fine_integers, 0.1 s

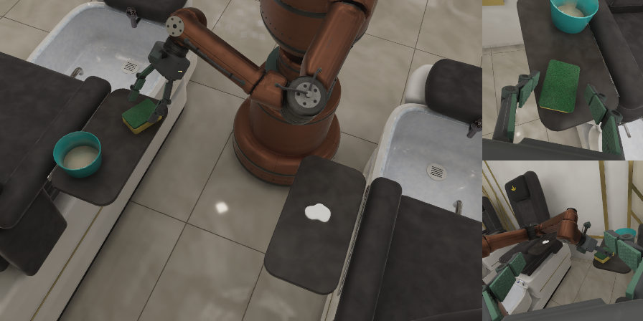R 481 -41 338, 17 97 -15, 98 -18 -3, 138. L 688 237 52, 62 19 -76, 30 -95 0, 87. Camera 799 1045 1056, -25 -46 -85, -92 40 5
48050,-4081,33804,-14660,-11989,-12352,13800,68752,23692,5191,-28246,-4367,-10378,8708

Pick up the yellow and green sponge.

48061,-4095,33805,-14653,-11990,-12356,13800,69209,23834,3552,-28169,-4334,-10459,7015
